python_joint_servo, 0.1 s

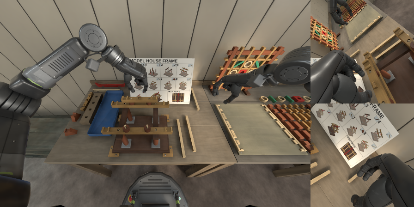R joints 107 78 -89 121 87 -66 21, 428 -292 1022, -1 0 -100, 91 42 0, 38, tips 15 20 125, 24 74 125, 6 73 126, -10 40 66, -21 39 59. L joints 89 38 -65 100 106 -79 -28, 443 71 1049, 4 -1 -100, 0 100 -1, 19, tips 14 -23 124, 15 -70 126, 6 -43 74, -10 -40 66, -21 -39 59. Torso joints 261. Base. Head 0 45. Camera 106 -1 1348, 66 0 -75, 0 -100 0
right.servo_j([1.873, 1.370, -1.555, 2.120, 1.524, -1.150, 0.366])
right.gripper.move(0.038)
right.move_thumb(0.015, 0.020, 0.125)
right.move_index(0.024, 0.074, 0.125)
right.move_middle(0.006, 0.073, 0.126)
right.move_ring(-0.010, 0.040, 0.066)
right.move_little(-0.021, 0.039, 0.059)
left.servo_j([1.560, 0.668, -1.127, 1.748, 1.852, -1.373, -0.489])
left.gripper.move(0.019)
left.move_thumb(0.014, -0.023, 0.124)
left.move_index(0.015, -0.070, 0.126)
left.move_middle(0.006, -0.043, 0.074)
left.move_ring(-0.010, -0.040, 0.066)
left.move_little(-0.021, -0.039, 0.059)
torso.move(0.261)
base.move(0.000, 0.000, 0.000)
head.move(0.000, 0.786)

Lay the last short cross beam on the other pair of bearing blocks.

right.move_index(0.024, 0.073, 0.125)
right.move_ring(-0.010, 0.041, 0.066)
left.servo_j([1.569, 0.665, -1.121, 1.742, 1.859, -1.384, -0.486])
left.move_thumb(0.015, -0.023, 0.125)
left.move_index(0.015, -0.071, 0.125)
left.move_middle(0.006, -0.044, 0.075)
left.move_ring(-0.010, -0.041, 0.066)
left.move_little(-0.021, -0.039, 0.060)
head.move(-0.001, 0.783)
